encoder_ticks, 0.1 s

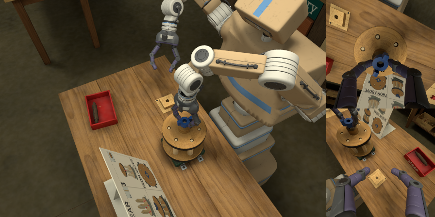R joints 151 50 -113 132 -48 16 -134, 385 -161 244, 43 48 -77, 75 -67 0, 50, tips 0 -33 146, 0 33 146. L joints 145 -6 -131 77 -56 60 107, 421 89 209, 0 0 -100, -42 91 0, 31, tips 0 23 145, 0 -24 146. Torso joints 384. Base. Camera 719 543 1044, -25 -53 -81, -89 45 -2
3763,2619,762,3546,1498,2231,522,50,0,-33,146,0,33,146,3702,1981,555,2923,1412,2733,3262,31,0,23,145,0,-24,146,384,0,0,2048

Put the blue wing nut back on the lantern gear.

3764,2618,763,3545,1498,2232,522,50,0,-33,146,0,33,146,3723,1979,519,2947,1491,2744,3005,16,0,0,136,0,10,131,384,0,0,2048
